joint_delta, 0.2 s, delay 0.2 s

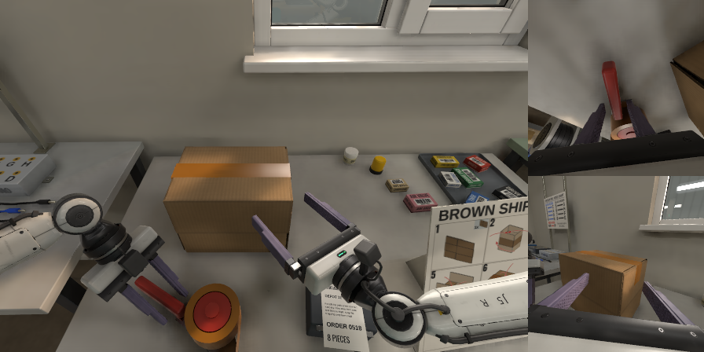R joints 68 47 -118 126 -47 -59 -62, 479 -44 173, 83 54 -11, 54 -84 -8, 125. L joints 37 57 -55 107 91 -81 -81, 343 193 34, -24 -43 -87, 87 -49 0, 50. Torso joints 381. Base. Head 0 43. Camera 153 0 575, 73 0 -68, 0 -100 0

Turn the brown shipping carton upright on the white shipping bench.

L550557539575507453553518 B500500500
